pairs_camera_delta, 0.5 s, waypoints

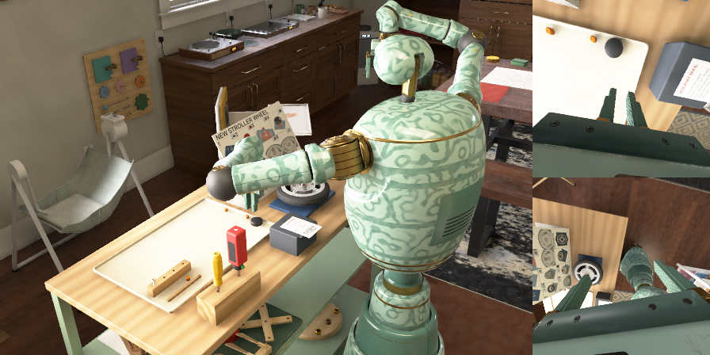R 423 -365 1919, 3 88 47, 98 8 -20, 110. L -50 96 1791, 2 88 48, 80 27 -54, 19. Base. Camera 1050, -3 -88 -47

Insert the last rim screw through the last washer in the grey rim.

R: position x=+0 y=+0 z=+0 rotation rx=+0.1 ry=+0.0 rz=+0.0 | L: position x=-137 y=+72 z=-120 rotation rx=-0.3 ry=-0.1 rz=+0.1 grip=+2 | base forward=+0 left=+0 turn_left=+0.0
